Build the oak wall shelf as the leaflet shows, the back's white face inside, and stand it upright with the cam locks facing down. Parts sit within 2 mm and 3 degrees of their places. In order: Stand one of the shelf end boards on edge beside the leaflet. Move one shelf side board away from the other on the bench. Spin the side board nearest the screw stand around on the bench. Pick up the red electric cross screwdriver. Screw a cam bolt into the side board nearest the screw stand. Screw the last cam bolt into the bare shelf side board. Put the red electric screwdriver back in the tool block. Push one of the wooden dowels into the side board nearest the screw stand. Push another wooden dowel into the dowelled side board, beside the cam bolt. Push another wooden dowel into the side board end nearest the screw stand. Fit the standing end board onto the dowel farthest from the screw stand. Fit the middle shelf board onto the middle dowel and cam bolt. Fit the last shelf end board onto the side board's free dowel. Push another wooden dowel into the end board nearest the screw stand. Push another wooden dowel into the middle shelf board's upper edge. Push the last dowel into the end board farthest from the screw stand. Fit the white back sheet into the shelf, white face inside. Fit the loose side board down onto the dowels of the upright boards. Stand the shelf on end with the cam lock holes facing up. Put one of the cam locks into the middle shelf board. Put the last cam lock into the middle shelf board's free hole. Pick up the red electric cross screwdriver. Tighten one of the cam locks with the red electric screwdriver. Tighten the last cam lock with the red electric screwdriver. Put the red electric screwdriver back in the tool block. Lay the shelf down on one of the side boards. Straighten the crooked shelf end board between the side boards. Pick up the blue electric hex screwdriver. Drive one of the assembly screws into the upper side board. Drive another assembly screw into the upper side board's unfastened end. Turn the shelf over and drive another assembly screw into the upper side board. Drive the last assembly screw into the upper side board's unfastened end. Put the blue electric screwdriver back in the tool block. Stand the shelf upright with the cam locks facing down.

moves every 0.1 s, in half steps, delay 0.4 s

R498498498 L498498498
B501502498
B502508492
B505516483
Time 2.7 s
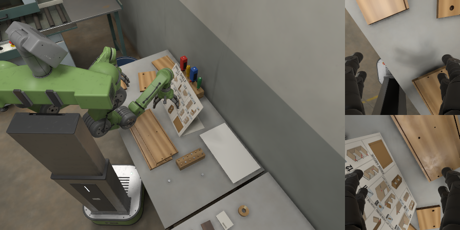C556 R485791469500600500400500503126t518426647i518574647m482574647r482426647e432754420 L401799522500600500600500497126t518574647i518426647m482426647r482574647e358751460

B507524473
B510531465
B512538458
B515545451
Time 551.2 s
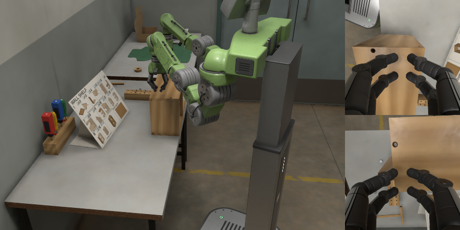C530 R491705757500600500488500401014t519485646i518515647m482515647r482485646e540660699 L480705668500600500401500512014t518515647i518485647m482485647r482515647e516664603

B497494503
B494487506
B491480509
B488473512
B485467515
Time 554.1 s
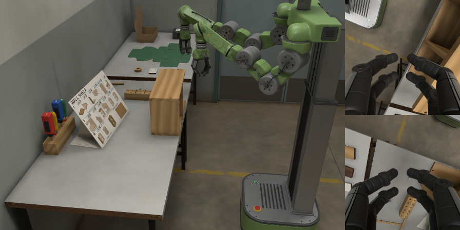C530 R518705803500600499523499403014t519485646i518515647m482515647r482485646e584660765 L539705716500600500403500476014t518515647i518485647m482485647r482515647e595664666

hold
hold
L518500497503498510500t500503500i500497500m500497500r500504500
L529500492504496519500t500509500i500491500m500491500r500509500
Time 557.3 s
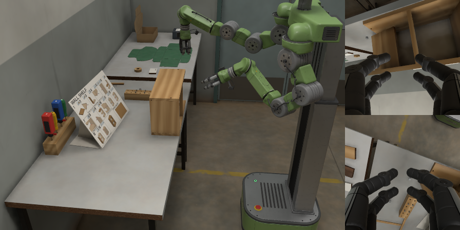C530 R518705803500600500524500403014t519485646i518515647m482515647r482485646e584660766 L546720710415548523465483408040t518528647i518472647m482472647r482528647e637717634

L448556493516488528500
L444556494513490528500
L453546492509494523500
L461534494506498515500
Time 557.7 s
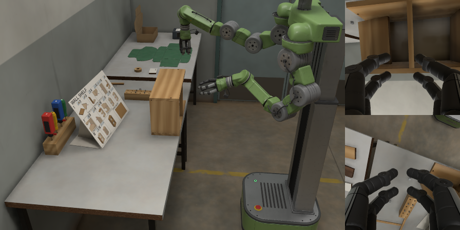C530 R518705803500600500524500403014t519485646i518515647m482515647r482485646e584660766 L539728710406529518480494402040t518528647i518472647m482472647r482528647e637723634

L460534492502498513500
L457536492499498513500
L472524496
L490508497500500503500
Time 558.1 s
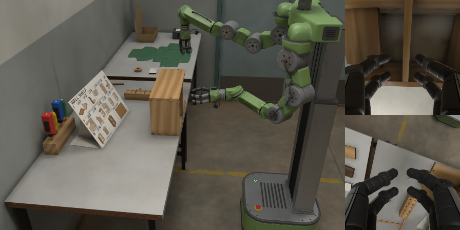C530 R518705803500600500524500403014t519485646i518515647m482515647r482485646e584660766 L528739709401509512488500401040t518528647i518472647m482472647r482528647e633729638

hold
hold
hold
hold
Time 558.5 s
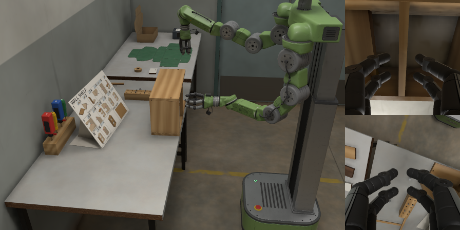C530 R518705803500600500524500403014t519485646i518515647m482515647r482485646e584660766 L519746709401500512488500401040t518528647i518472647m482472647r482528647e629730642

hold
L500496497
hold
hold
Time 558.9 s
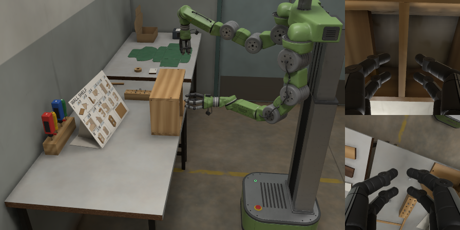C530 R518705803500600500524500403014t519485646i518515647m482515647r482485646e584660766 L519746708401500512488500401040t518528647i518472647m482472647r482528647e629730642

hold
L477500502e480482520
L449502505e464478531
L440500506e459484535
L444504504502498499500e461492531
L444498504
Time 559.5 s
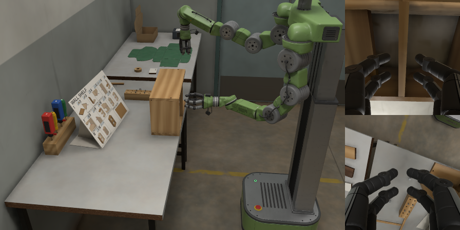C530 R518705803500600500524500403014t519485646i518515647m482515647r482485646e584660766 L519746708401500512488500401040t518528647i518472647m482472647r482528647e629730642

L445498503500500500500
L446496504
L452498505
L471498501
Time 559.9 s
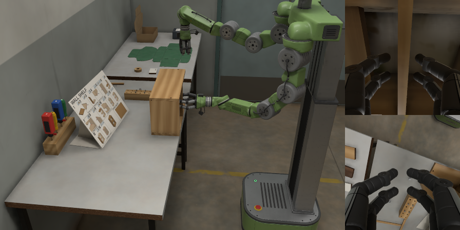C530 R518705803500600500524500403014t519485646i518515647m482515647r482485646e584659766 L507746710401500511489500401040t518528647i518472647m482472647r482528647e621727649

L492498499
hold
Lt500497500i500503500m500504500r500496500
Lt500494500i500506500m500506500r500494500
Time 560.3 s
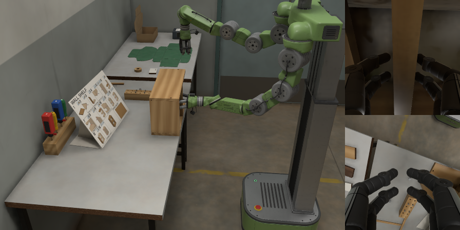C530 R518705803500600500524500403014t519485646i518515647m482515647r482485646e584659766 L495746711401499511489500401040t518528647i518472647m482472647r482528647e612724654

Lm500506500
Lt500494500i500506500m500506500r500494500
Lt500494500i500506500m500506500r500494500
Lt500494500i500506500m500506500r500494500
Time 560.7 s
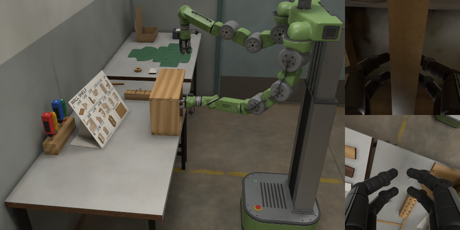C530 R518705803500600500524500403014t519485646i518515647m482515647r482485646e584659766 L494746711401500511489500401039t518528647i518472647m482472647r482528647e612724655

Lt500494500i500506500m500506500r500494500
Lt500494500i500506500m500506500r500494500
Lt500494500i500506500m500506500r500494500
Lt500500499i500501499m500501499r500494499
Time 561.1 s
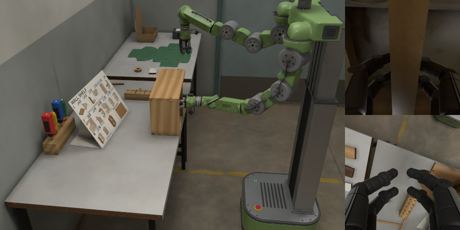C530 R518705803500600500524500403014t519485646i518515647m482515647r482485646e584659766 L494746711401500511489500401024t518520647i518480647m482480647r482520647e612724655

Lt500485492i500522489m500522489r500479489
Lt500471483i500540474m500541473r500461474
Lt500462474i500550459m500551458r500451458
hold
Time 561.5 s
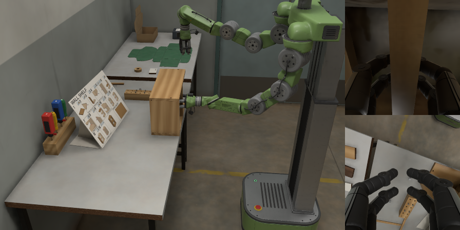C530 R518705803500600500524500403014t519485646i518515647m482515647r482485646e584659766 L494746711401500511489500401013t518514648i518485648m482485648r482514648e612724655

Li500549460
Lr500452460
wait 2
L504484499
L504468499
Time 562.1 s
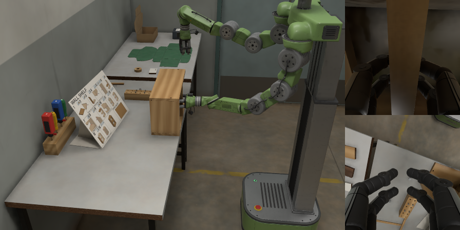C530 R518705803500600500524500403014t519485646i518515647m482515647r482485646e584659766 L494746711401500511489500401009t518512646i518487646m482487646r482512646e611724655

L504454499503500500500
L502440499507500503500
L500430500514500505500
L503426500518500504500
L504428499524500502500
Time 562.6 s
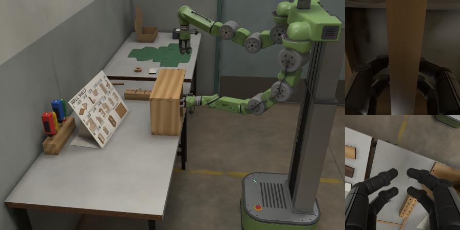C530 R518706803500600500524499403014t519485646i518515647m482515647r482485646e584659766 L494746711401502511489500401009t519512646i518487646m482487646r482512646e612724654

L503426500530500500500
L502428499534498500500
L503430498534498500500
L503434498534500500500
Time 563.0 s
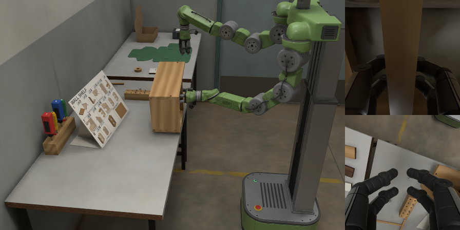C530 R518705803500600500524500403014t519485646i518515647m482515647r482485646e585659766 L494736711401502511489509401008t519511645i518487646m482487646r482512646e614723653

L503436498536500501500
L505442496536500501500
L503444498536500501500
L503450498536500499500
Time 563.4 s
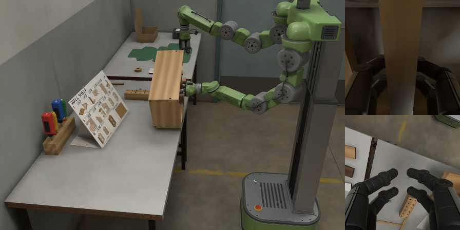C530 R518705803500600500524499403014t519485646i518515647m482515647r482485646e584659766 L494725711401502511490533406008t519512645i518487646m482488646r482512646e614721652

L503454498536500499500
L506460498534500500500
L506462498534500500500
L506468498534500500500
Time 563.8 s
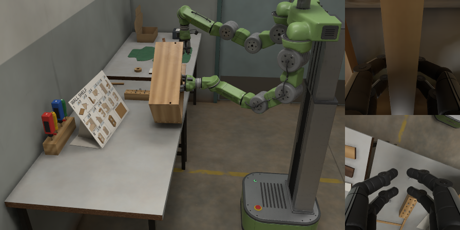C530 R518705803500600500524500403014t519485646i518515647m482515647r482485646e584659766 L494717711401501511492556418008t519512645i518487646m482488646r482513646e614720652

L505472496534500500500
L505478496534500500500
L505482496534498500500
L505488496534500500500
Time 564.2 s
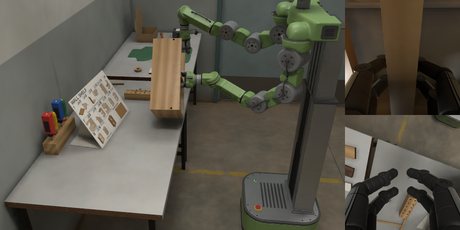C530 R518705803500600500524500403014t519485646i518515647m482515647r482485646e584659766 L494712711401502511494576435008t519512646i518488646m482489646r482513646e614720653

L505492496534500500500
L505498496536500499500
L506502498536500499500
L506508498534500500500
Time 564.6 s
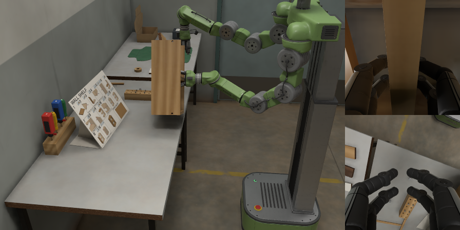C530 R518705803500600500524500403014t519485646i518515647m482515647r482485646e584659766 L494711711401502511497590456008t519513646i518488646m482489646r482514646e614721653

L505512496532500499500
L505512496529500499500
L505504496523500501500
L505496496
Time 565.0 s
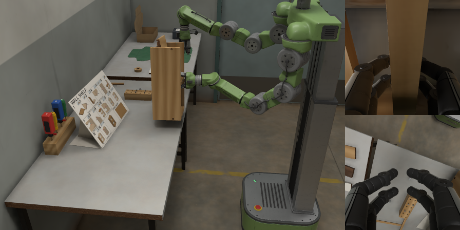C530 R518705803500600500524500403014t519485646i518515647m482515647r482485646e584659766 L494714711401502511499598481008t519513646i518489645m482490646r482514646e614722653

L505488496
Lm500546461r500448459
hold
L506484498502500503500
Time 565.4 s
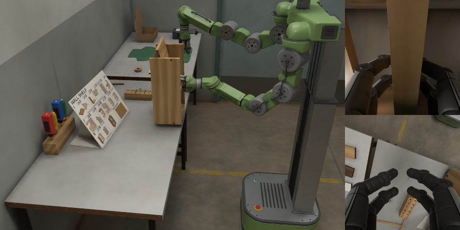C530 R518705803500600500524500403014t519485646i518515647m482515647r482485646e584659766 L494719711401501511501600499008t519514646i518489645m482490645r482515646e614724652

hold
L503484498
hold
hold
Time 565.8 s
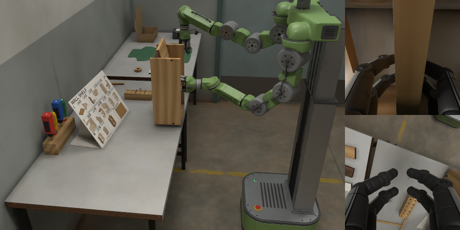C530 R518705803500600500524500403014t519485646i518515647m482515647r482485646e584659766 L494719711401501511501600499008t519514646i518490645m482490645r482515646e614724652

hold
hold
hold
L506484498501500504500
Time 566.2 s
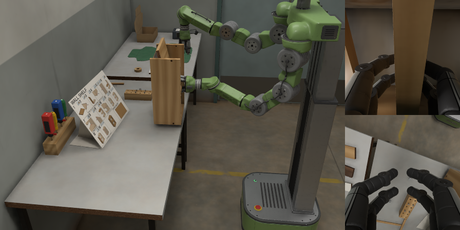C530 R518705803500600500524500403014t519485646i518515647m482515647r482485646e584659766 L494719711401501511501600500008t519514646i518490645m482491645r482515646e614724652

hold
hold
hold
hold
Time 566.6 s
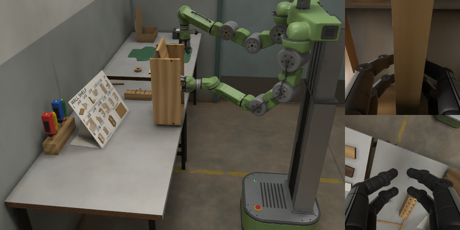C530 R518705803500600500524500403014t519485646i518515647m482515647r482485646e584659766 L494719711401501511501600500008t519514646i518490645m482491645r482515646e614724652

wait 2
L502494496500500503500
L502502496497500502500
L502510496497500502500
L502508496
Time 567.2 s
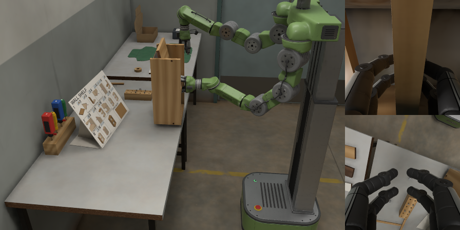C530 R518705803500600500524500403014t519485646i518515647m482515647r482485646e584659766 L494720712401501511501600500008t519514646i518490645m482491645r482515646e614724652

L502508496500500503500
L505502496500500503500
hold
hold
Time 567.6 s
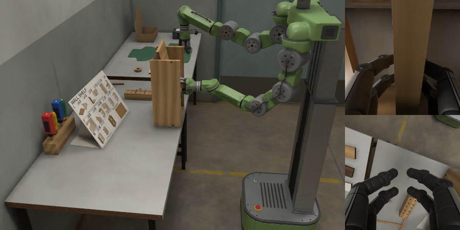C530 R518705803500600500524500403014t519485646i518515647m482515647r482485646e584659766 L493723711401501511501600498008t519514646i518490645m482490645r482515646e614725652

hold
hold
L503502498500500500500t500478489i500528484m500528484r500469484
L502502499t500501500i500501500m500501500r500499500
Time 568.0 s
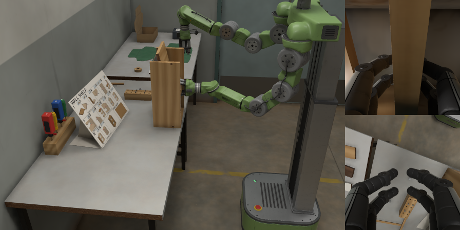C530 R518705803500600500524500403014t519485646i518515647m482515647r482485646e584659766 L493725711401500511500600498008t519514646i518490645m482490645r482515646e614725652

Li500499500m500499500r500501500
Lt500501500r500501500
Lt500500499i500498499m500499499r500500499
Lt500501499m500498499r500500499
Lt500508500i500489500m500488500r500507500
Lt500510501i500489501m500485501r500509500
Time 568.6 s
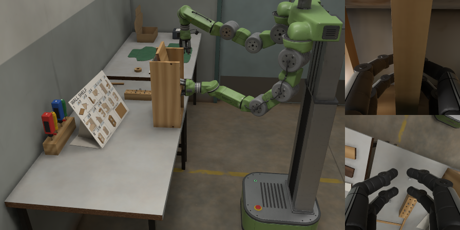C530 R518705803500600500524500403014t519485646i518515647m482515647r482485646e584659766 L493725711401500511500600498013t519517647i518488646m482489646r482518647e613725653

Lt500506501m500490501r500506500
Lt500501500r500502500
L502502496
L502502496
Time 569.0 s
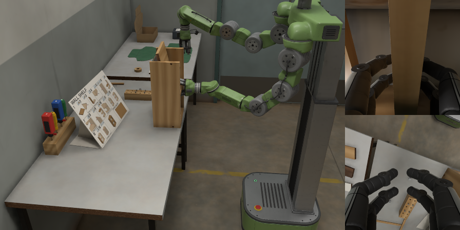C530 R518705803500600500524500403014t519485646i518515647m482515647r482485646e584659766 L493725712401500511500600498019t519520646i518484645m482485646r482520646e613725653

L503500498i500499500
hold
L503498498
hold
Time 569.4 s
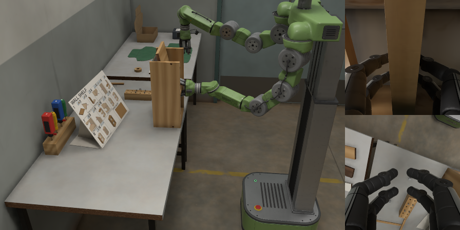C530 R518705803500600500524500403014t519485646i518515647m482515647r482485646e584659766 L493725711401500511500600498033t519525647i518476646m482475646r482525647e613725653

L519498496
L550496491
L579496487
L601496486
L601498489504500499500i500501500m500501500r500499500
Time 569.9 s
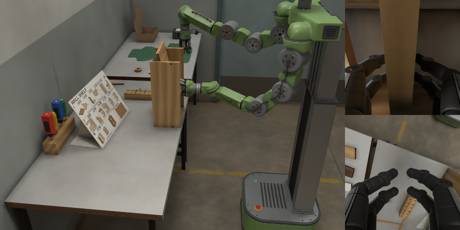C530 R518705803500600500524500403014t519485646i518515647m482515647r482485646e584659766 L493726711401501511500600497034t519525646i518475646m482475646r482525647e614725653

L584504493510500497500t500490497i500514496m500515496r500485496
L570510501518502494500t500498500i500502500m500502500r500498500
L563518509527504490500t500493498i500510497m500510497r500489497
L560520511533504488500t500502502i500496502m500495502r500504502
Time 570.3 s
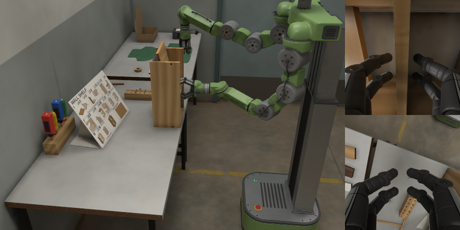C530 R518705803500600500524500403014t519485646i518515647m482515647r482485646e584659766 L508725709401501512501600497034t519525646i518475646m482475646r482525647e624729646

L557520510535504487500
L554522510533504484500
L546522509531504482500t500501500
L534522510531504482500
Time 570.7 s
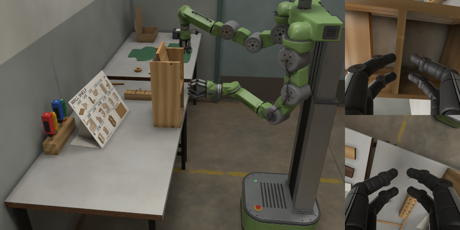C530 R518705803500600500524499403014t519485646i518515647m482515647r482485646e584659766 L525728710401504514506599510022t519520645i518482645m482482645r482518645e632731639

L526526508532502479500i500499500
L517524507529502479500
L509522506526502478500
L505520504524500478500
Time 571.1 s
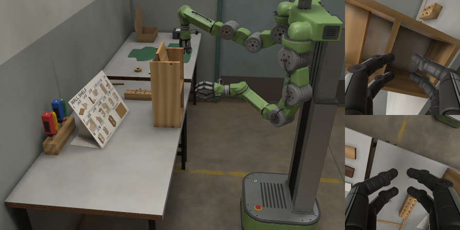C530 R518705803500600500524500403014t519485646i518515647m482515647r482485646e584659766 L536733713402512519517592534027t519522647i518479647m482478647r482521647e636731635

L502518503520500480500
L500518503520500483500
L500518503520500483500
L501514502517500485500
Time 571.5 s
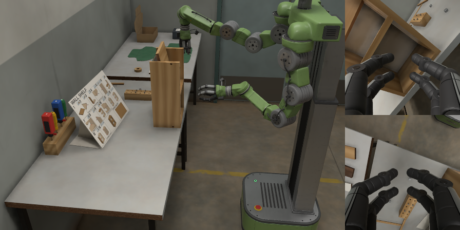C530 R518705803500600500524500403014t519485646i518515647m482515647r482485646e584659766 L540739715405522524531579553028t519522647i518478647m482478647r482521647e637731633

hold
hold
hold
hold
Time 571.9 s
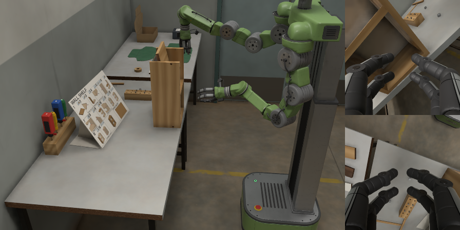C530 R518705803500600500524500403014t519485646i518515647m482515647r482485646e584659766 L540743716409531528541565564028t519522646i518478647m482478647r482521647e637731633

hold
L499498498
hold
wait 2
L503498498 B501498500
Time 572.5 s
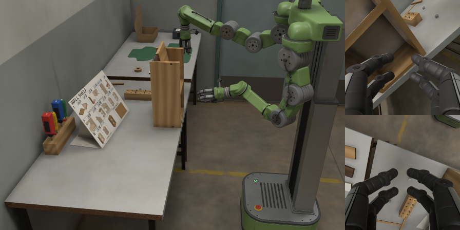C530 R518705803500600500524500403014t519485646i518515647m482515647r482485646e584659766 L540744716410533529543561566028t519522646i518478647m482478647r482521647e637731633

B505491500
B510480500
B515468500
B518459499
B522452499
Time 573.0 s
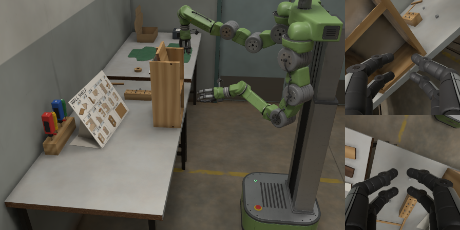C530 R518705803500600500524500403014t519485646i518515647m482515647r482485646e584659766 L539744716410533529543561566028t519522646i518478647m482478647r482521647e637731634

B525448499
B526444500
B526443500
B526445500
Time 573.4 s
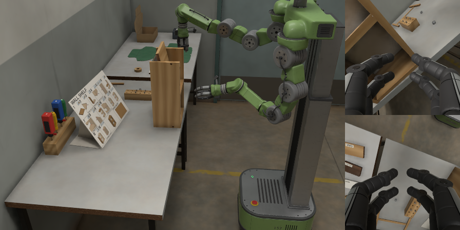C530 R514705815500600500524500403014t519485646i518515647m482515647r482485646e580659779 L535744729410532529543561566028t519522646i518478647m482478647r482521647e633731647

B524449499
B522453499
B518460499
B514470500
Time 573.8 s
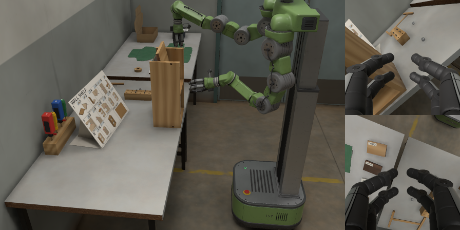C530 R506705841500600500524500403014t519485646i518515647m482515647r482485646e572659804 L527744754410533529543561566028t519522646i518478647m482478647r482521647e625731671

B509481500
B504491500
hold
hold
